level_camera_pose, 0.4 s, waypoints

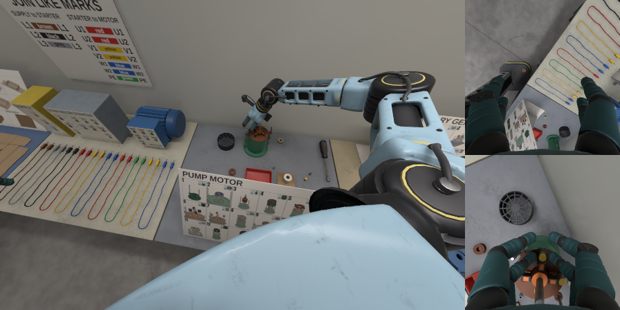R 81 550 520, -27 94 21, 54 -3 84, 18, tips 18 -17 131, 19 17 131, -19 17 131, -19 -18 131. L -495 333 75, 0 100 0, -44 0 90, 112, tips 19 66 131, 19 -66 131, -19 -66 131, -19 66 131. Base. Head -26 57. Camera 686, 0 84 54, 100 0 0
R520637380473594521554497584018t500500500i500500500m500500500r500500500 L376583269500600500456500590112t500500500i500500500m500500500r500500500 B500500500 E500500

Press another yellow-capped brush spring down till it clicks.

R520635380473594521554497584019 E501500
